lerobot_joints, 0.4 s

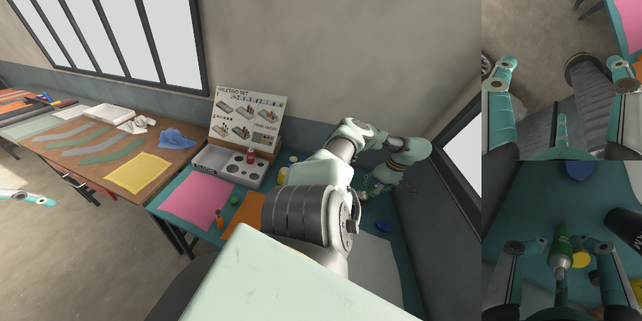R joints 147 97 49 53 61 88 -13, -224 -748 88, 0 0 -100, 95 32 0, 29, tips 0 -24 146, 19 11 146, -19 11 146. L joints 106 14 -92 74 -115 118 -69, 549 45 348, 0 0 -100, 0 -100 0, 142, tips 0 82 147, 71 -41 147, -71 -41 147. Torso joints 442. Base. Head -60 42. Camera 65 -77 664, 37 -64 -67, -87 -50 0
{"right_j1.pos": 146.8, "right_j2.pos": 97.4, "right_j3.pos": 48.5, "right_j4.pos": 53.5, "right_j5.pos": 60.6, "right_j6.pos": 88.0, "right_j7.pos": -12.5, "right_grip.pos": 20, "right_thumb_x.pos": 0.0, "right_thumb_y.pos": -23.9, "right_thumb_z.pos": 146.0, "right_index_x.pos": 18.7, "right_index_y.pos": 10.5, "right_index_z.pos": 146.0, "right_middle_x.pos": -18.8, "right_middle_y.pos": 10.8, "right_middle_z.pos": 145.7, "left_j1.pos": 106.3, "left_j2.pos": 14.0, "left_j3.pos": -91.9, "left_j4.pos": 74.4, "left_j5.pos": -115.2, "left_j6.pos": 118.3, "left_j7.pos": -68.9, "left_grip.pos": 100, "left_thumb_x.pos": 0.0, "left_thumb_y.pos": 82.0, "left_thumb_z.pos": 146.6, "left_index_x.pos": 71.1, "left_index_y.pos": -41.0, "left_index_z.pos": 146.5, "left_middle_x.pos": -71.1, "left_middle_y.pos": -41.0, "left_middle_z.pos": 146.5, "t1.pos": 442.1, "forward.pos": 0.0, "left.pos": 0.0, "turn_left.pos": 0.0, "pan.pos": -60.0, "tilt.pos": 41.9}

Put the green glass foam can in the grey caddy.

{"right_j1.pos": 142.0, "right_j2.pos": 89.0, "right_j3.pos": 47.2, "right_j4.pos": 61.9, "right_j5.pos": 55.0, "right_j6.pos": 98.6, "right_j7.pos": -19.9, "right_grip.pos": 10, "right_thumb_x.pos": 0.0, "right_thumb_y.pos": -1.9, "right_thumb_z.pos": 134.9, "right_index_x.pos": -7.3, "right_index_y.pos": -6.0, "right_index_z.pos": 129.4, "right_middle_x.pos": 5.8, "right_middle_y.pos": -3.7, "right_middle_z.pos": 130.2, "left_j1.pos": 106.3, "left_j2.pos": 14.0, "left_j3.pos": -91.9, "left_j4.pos": 74.4, "left_j5.pos": -115.2, "left_j6.pos": 118.3, "left_j7.pos": -68.9, "left_grip.pos": 100, "left_thumb_x.pos": 0.0, "left_thumb_y.pos": 82.0, "left_thumb_z.pos": 146.6, "left_index_x.pos": 71.1, "left_index_y.pos": -41.0, "left_index_z.pos": 146.5, "left_middle_x.pos": -71.1, "left_middle_y.pos": -41.0, "left_middle_z.pos": 146.5, "t1.pos": 442.1, "forward.pos": 0.0, "left.pos": 0.1, "turn_left.pos": 0.0, "pan.pos": -60.0, "tilt.pos": 41.9}
